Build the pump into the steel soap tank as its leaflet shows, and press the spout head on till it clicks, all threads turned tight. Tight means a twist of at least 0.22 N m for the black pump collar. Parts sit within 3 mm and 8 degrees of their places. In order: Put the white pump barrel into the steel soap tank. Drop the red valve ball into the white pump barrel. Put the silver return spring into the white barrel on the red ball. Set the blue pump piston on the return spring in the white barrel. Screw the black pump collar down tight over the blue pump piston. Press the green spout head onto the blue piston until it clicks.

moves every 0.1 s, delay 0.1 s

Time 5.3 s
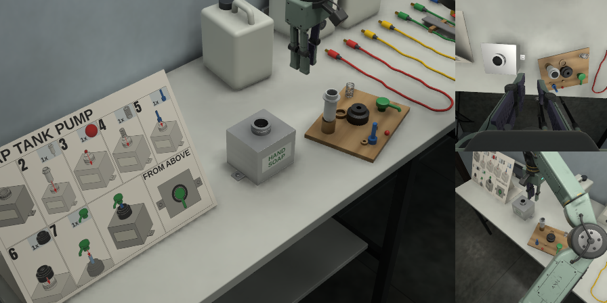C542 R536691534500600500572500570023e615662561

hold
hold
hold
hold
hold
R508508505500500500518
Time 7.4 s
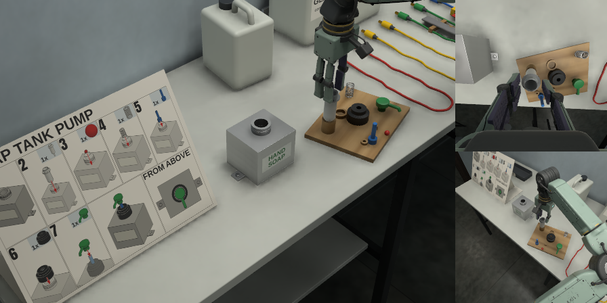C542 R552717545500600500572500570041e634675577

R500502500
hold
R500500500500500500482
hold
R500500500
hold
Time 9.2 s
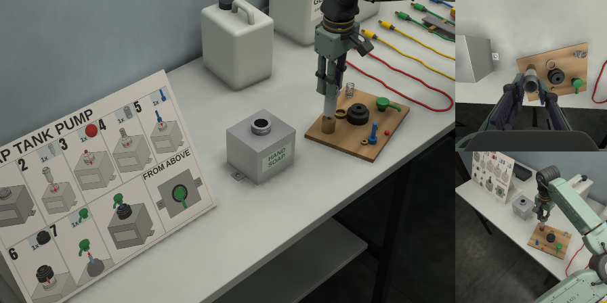C542 R552713545500600500572500570026e634674576

R485455491
R473463483501499500500
R463475477501498500500
R458485474
R456490473500499501500
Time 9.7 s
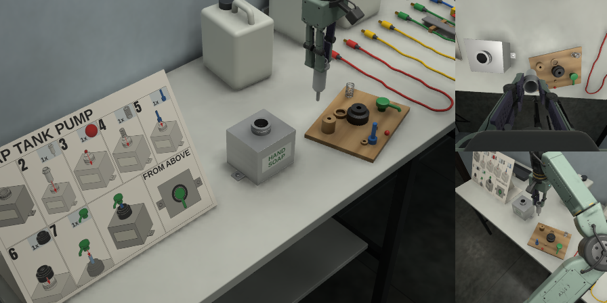C542 R542693538501600500570500571026e621664565

R454490472500499501500
R455490472501499501500
R457493473501499501500
R466507479501499501500
R478520487
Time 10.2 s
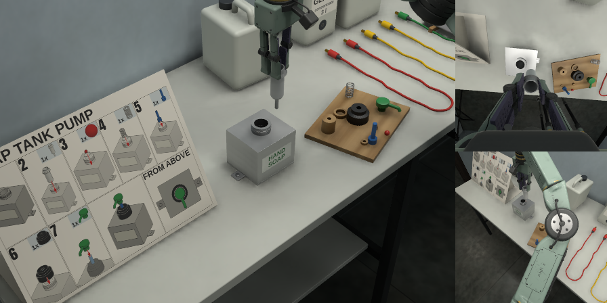C542 R518687524501600500569499573026e599661543

R489522495500499501500
R496517499
R500509500
hold
hold
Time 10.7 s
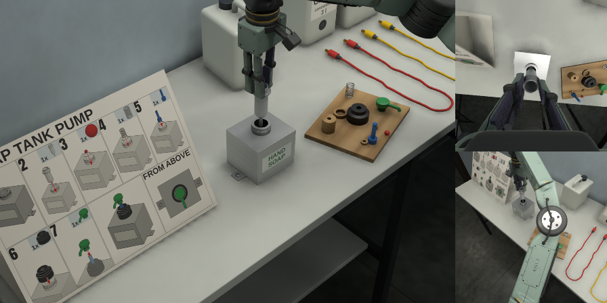C542 R512696520500600500568500574026e595665540

hold
R500514500
R500528500
R500540501
R500542500
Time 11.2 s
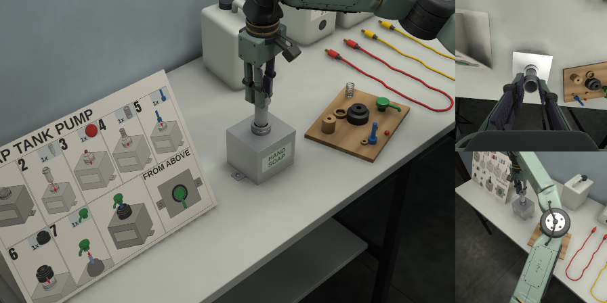C542 R512703520500600500568500574026e595668543

R500534500
R500520500500500500510
R500508500500500500508
hold
hold
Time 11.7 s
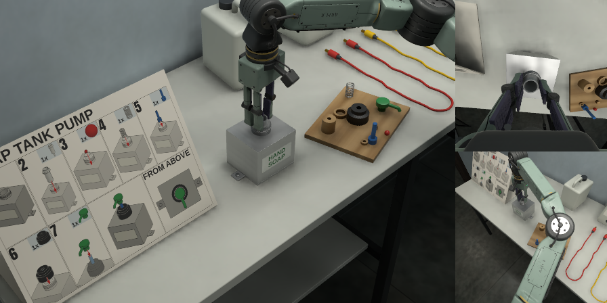C542 R512716520500600500568500574034e596675548

hold
hold
R500487500
R503476501
R520477505
R538488511500499501492
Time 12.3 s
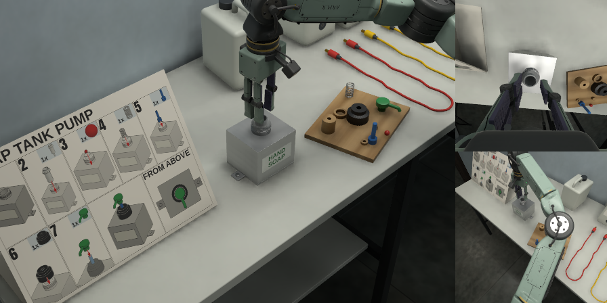C542 R514709520500600500568500574035e596672547

R548496514
R553499514
R553501514500499499500
R553502515
R553502514
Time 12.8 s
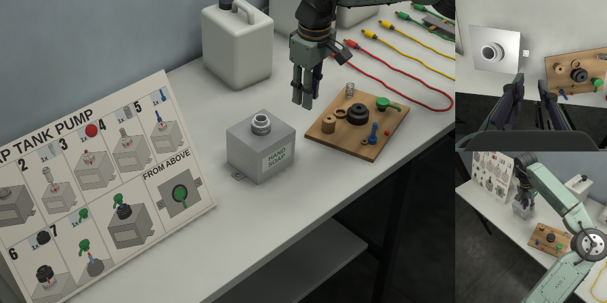C542 R540708527499600501566500575027e616670565

R553502514499499499500
R554503514
R552505514
R552511514500499498500
R548518513e550503512
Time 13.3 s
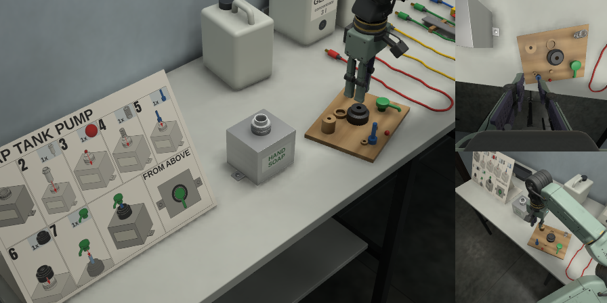C542 R567710535498600500566501576027e641672578

R541531511500499499500e549500508
R532539508e538509507
R520543505499499499500e522520507
R510542503e511521506
R504531501
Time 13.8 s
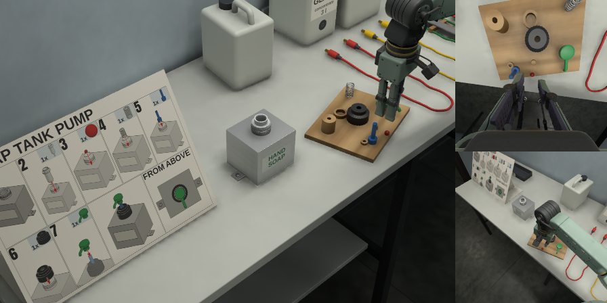C542 R585728539500600500564500577027e662678583

R502518500
R500508500
hold
R500500500
hold
R500501500
R500508500
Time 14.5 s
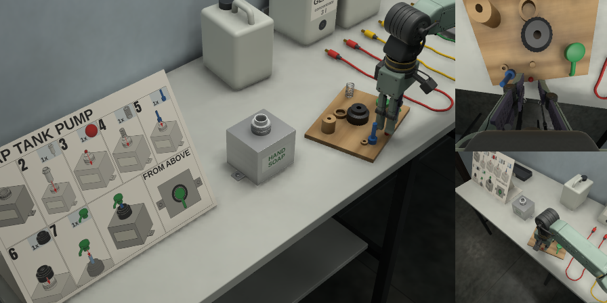C542 R585735539500600500564500577027e663682584

R500514500
R500515500
R500511500
R500506500
hold
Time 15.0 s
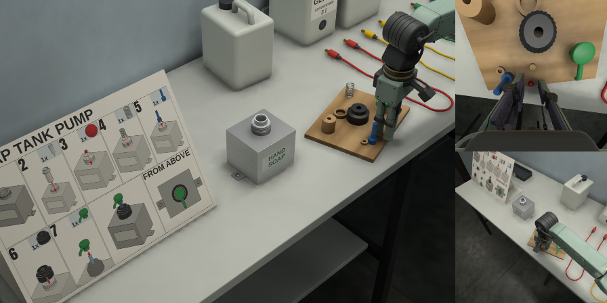C542 R585741539500600500564500577026e663685585

hold
R500500500500499500482
hold
R500500500500500500500
hold
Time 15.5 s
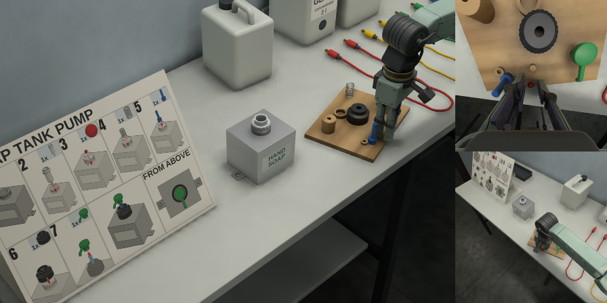C542 R585742539500600500563500577021e663685585

hold
hold
hold
R500500500500500500497
hold
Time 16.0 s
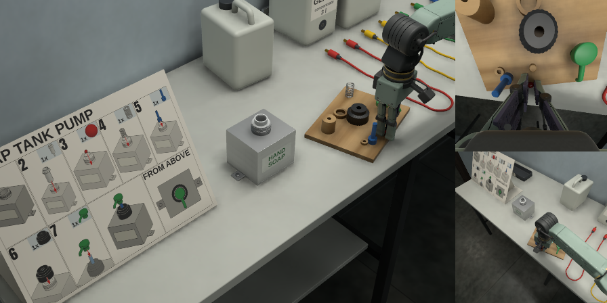C542 R585742539500600500564500577010e663685585

hold
hold
hold
R500490500
R499479500
R495466499
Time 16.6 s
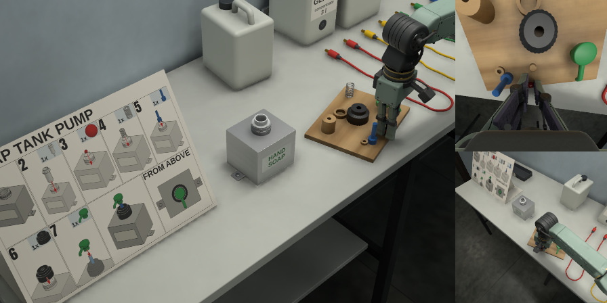C542 R585739539500600500564500577010e663683584

R488459497
R475463493
R462474490
R454483488
R452487487
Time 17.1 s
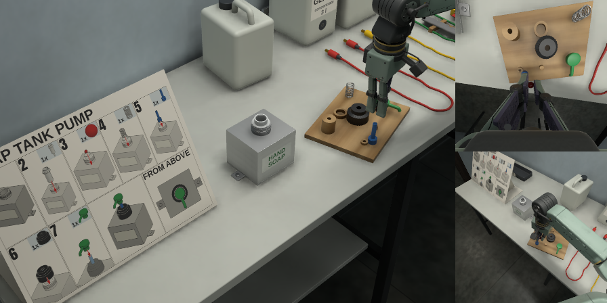C542 R575722537500600500564500577010e652675582

R452489487
R452490487
R451491487
R450490487
R450490487
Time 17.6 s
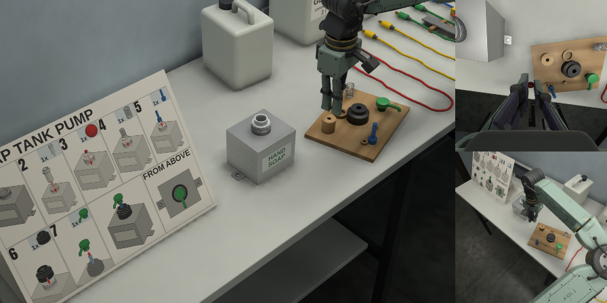C542 R549716530501600500564500577010e627671572

R450489487
R451490487
R452491487
R455493488
R461496490
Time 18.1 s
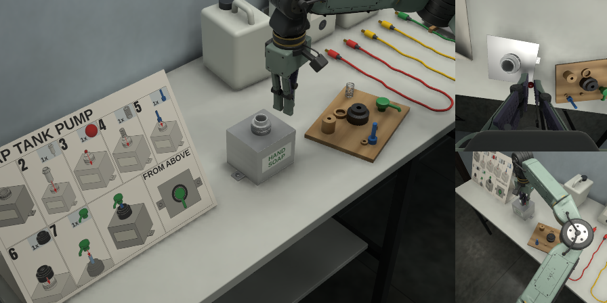C542 R523710523501600499564500577010e605670555

R478504495
R492509499
R498508501
hold
hold
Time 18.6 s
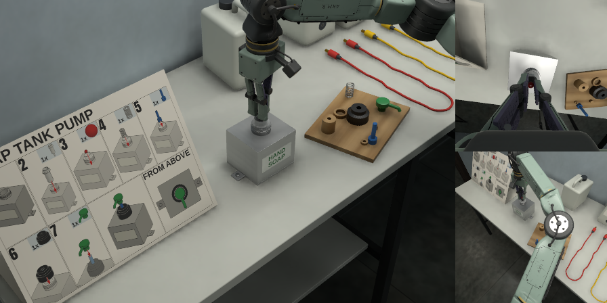C542 R512711520500600500564500577010e596671546

hold
R500502501
R500504501
R500505500
R500504500500500500506
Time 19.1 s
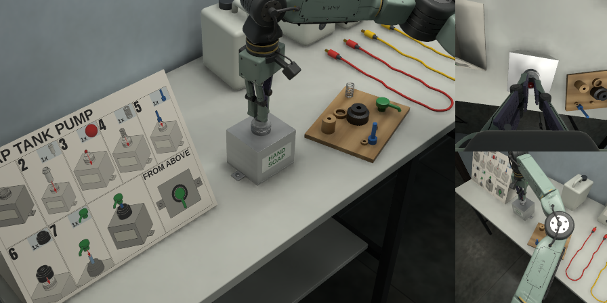C542 R512712520500600500564500577010e597671547

R500503500
hold
hold
hold
hold
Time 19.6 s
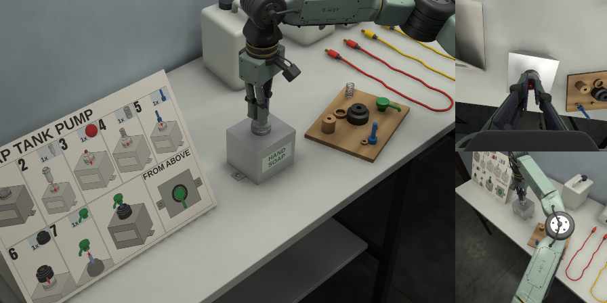C542 R512713520500600500564500577013e597672547

hold
hold
hold
hold
R504490503500500500517
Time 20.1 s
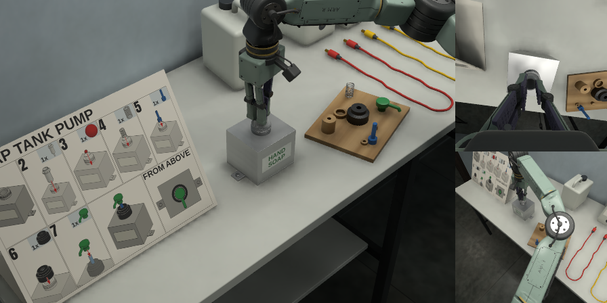C542 R512713520500600500564500577016e597672547

R509482509
R520486521
R531496532500501499500
R536501537
R538501539500501500500
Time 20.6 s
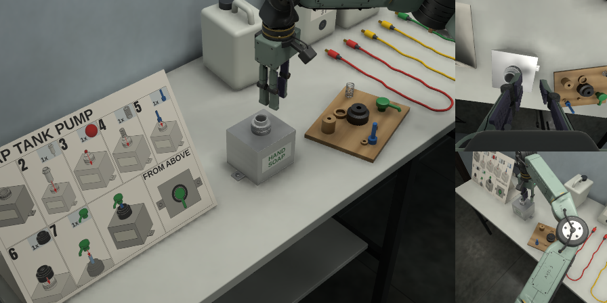C542 R522709530500600500564500577033e604669555

R537501538500501500500
R537501539
R536501537500501499500
R537502538
R536501537500501499500
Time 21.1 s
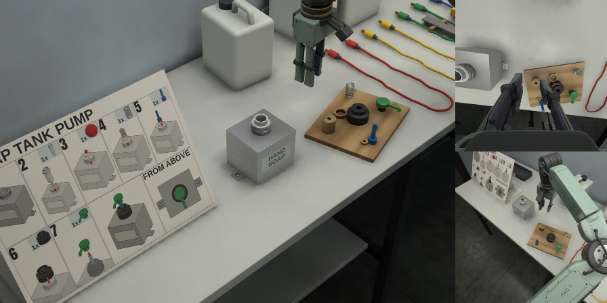C542 R542709551499600500566500576033e626670571

R536501538
R537503538500501499500e540503514
R536507537e540504512
R532518532500501499500e536510511
R527529527e531516510
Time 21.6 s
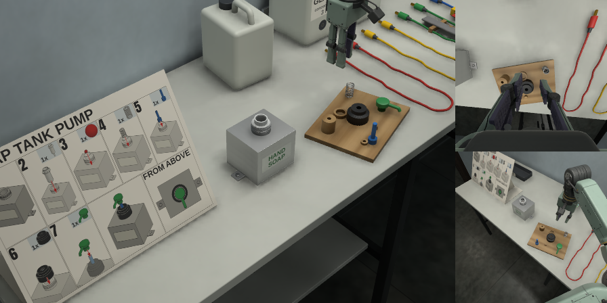C542 R562711571500600500567500575033e647671579

R518538519500501500500
R509538510500501500500
R503530504
R501517501
R500507500
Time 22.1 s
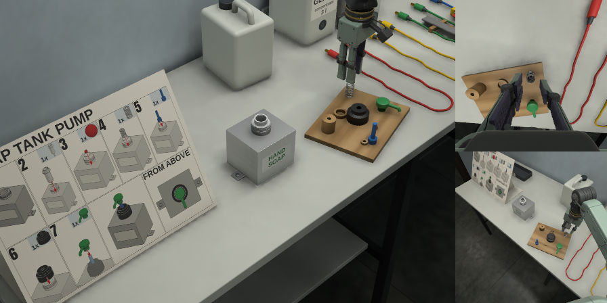C542 R569729578500600500568500574033e658681584

R500502500
hold
hold
R500507499
R500514499
R500515500
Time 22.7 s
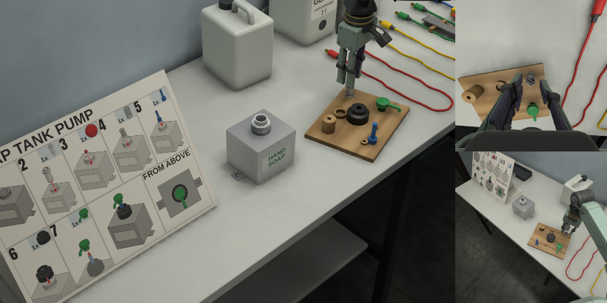C542 R569732577500600500568500574033e658682584

R500511500
hold
R500501500
R500500500500500500482
hold
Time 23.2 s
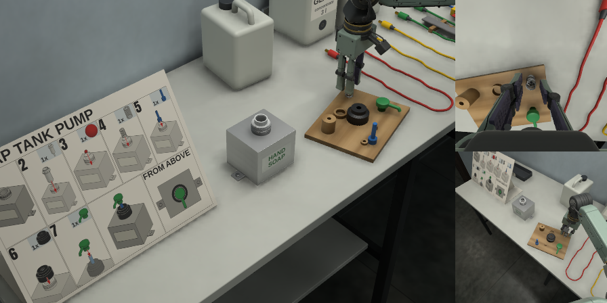C542 R569736577500600500568500574033e658684584

hold
hold
hold
hold
hold
R500500500500500500495
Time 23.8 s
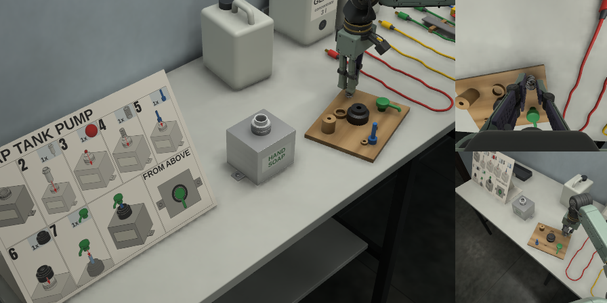C542 R569736577500600500568500574018e658684584

hold
hold
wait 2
R500490500
R498478498
R491468491
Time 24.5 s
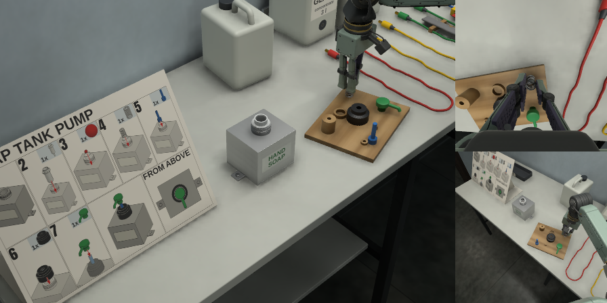C542 R569735577500600500568500574018e658684584

R483466483
R474471474
R468480467
R465486464
R464487463
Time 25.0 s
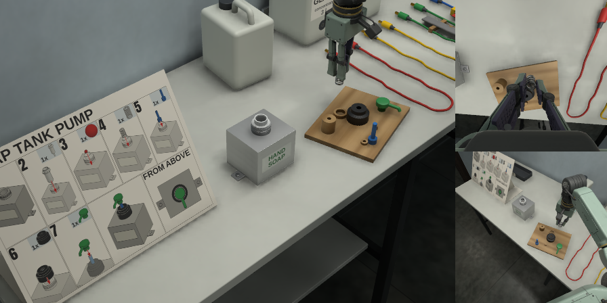C542 R558719567500600500568499574018e646675580

R465487464
R465487464
R466487465
R465487464
R464486463
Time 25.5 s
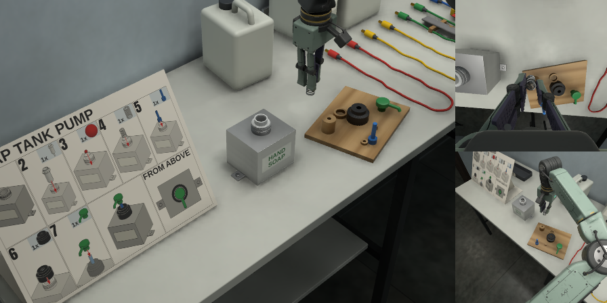C542 R539712547501600500568499574018e624671570

R464486463
R465487464
R466488465
R468489466
R473493472500500501500
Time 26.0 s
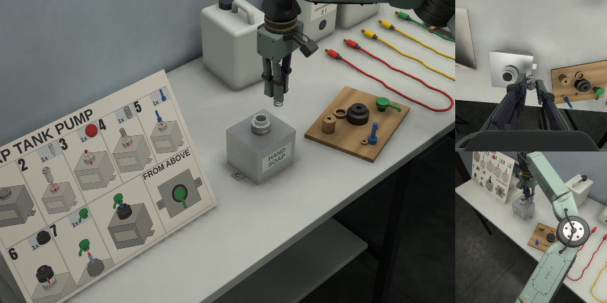C542 R520705528501600500568500574018e603668552

R483501483
R494509495
hold
hold
R501500500
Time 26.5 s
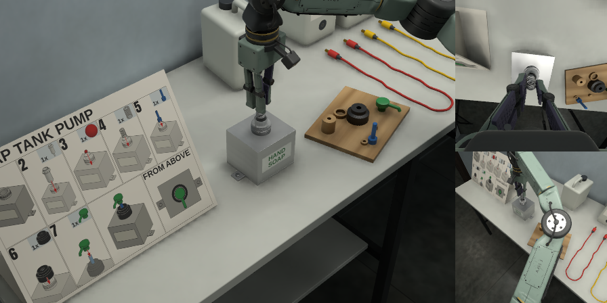C542 R512705520500600500568500574018e596669544

hold
R500501500
R500503500
R500506500
R500511501
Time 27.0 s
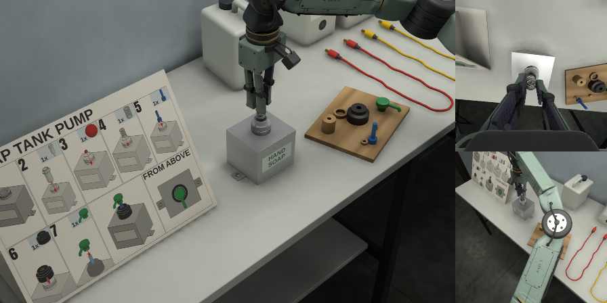C542 R512706520500600500568500574018e596669544

R500515501
R500515500
R500513500500500500510
R500507500500500500506
hold
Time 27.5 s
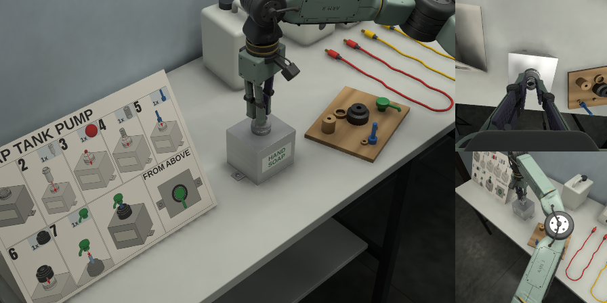C542 R512713520500600500568500574019e596672547

hold
hold
hold
R504491501
R512484503
R528490506500500500497
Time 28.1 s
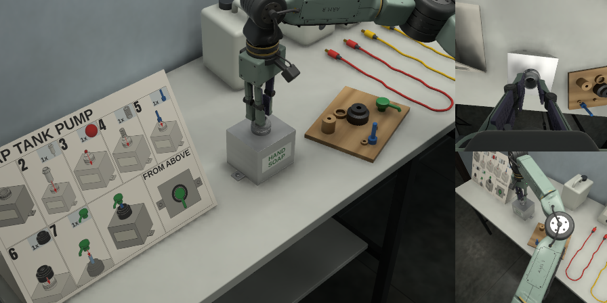C542 R513712520500600500568500574024e597671547

R543502509
R549508511
R552508511
R552508511
R550508511e543499528
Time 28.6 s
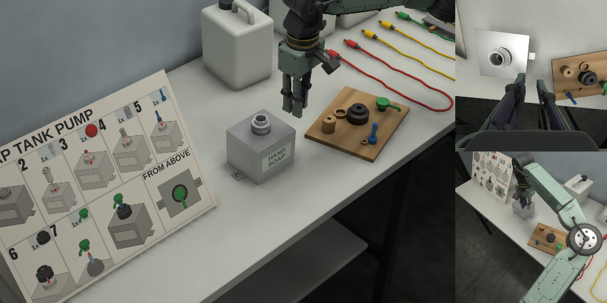C542 R535712525499600500568500574021e614669563

R550509511
R552508511
R551508510
R550509510
R543514509
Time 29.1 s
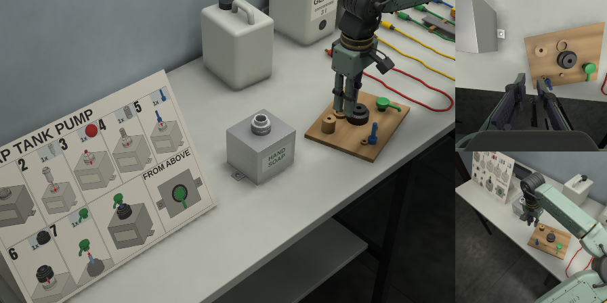C542 R562716530499600500568500574022e638670576

R533518507
R519518504
R506514501
R500508500
hold
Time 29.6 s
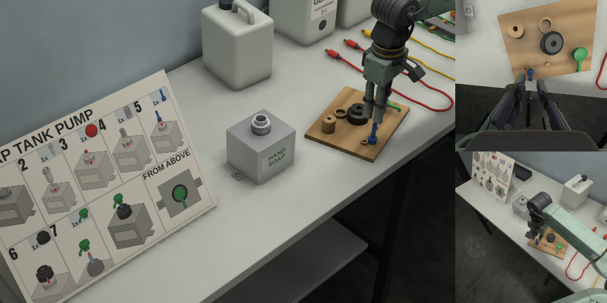C542 R576724533500600500568500574021e652675581

hold
hold
R500511500
R500521500
R500522500
